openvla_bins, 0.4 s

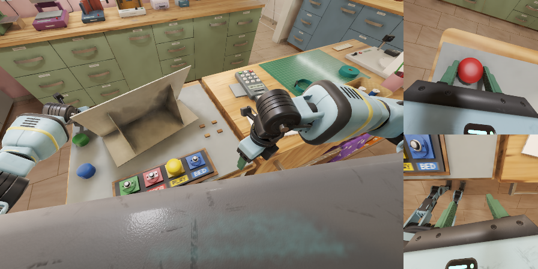R 152 77 480, -1 59 81, 82 -47 34, 70. L -559 -85 747, -26 -4 97, 92 -33 23, 53. Base. Head -9 54. Camera 599, 0 -59 -81

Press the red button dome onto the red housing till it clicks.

128 128 128 128 128 128 162 128 123 120 128 128 128 99 128 128 128 128 128
